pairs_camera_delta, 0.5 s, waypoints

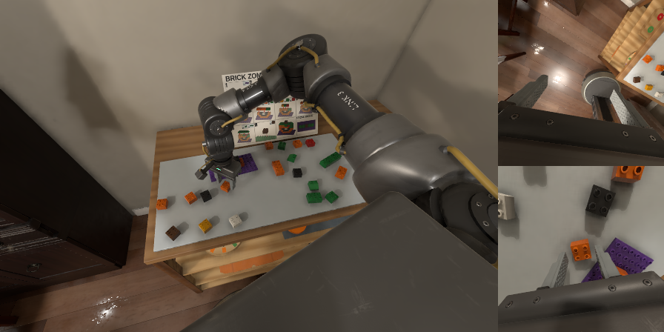R -84 61 699, 0 64 77, -87 -37 31, 48. L -573 76 254, 0 64 77, 87 -38 32, 110. Base. Head -30 50. Camera 619, 0 -64 -77

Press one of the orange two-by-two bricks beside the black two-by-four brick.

R: position x=-1 y=+11 z=+15 rotation rx=+0.1 ry=+0.0 rz=+0.1 | L: position x=+0 y=+0 z=+1 | base forward=+0 left=+0 turn_left=+0.0
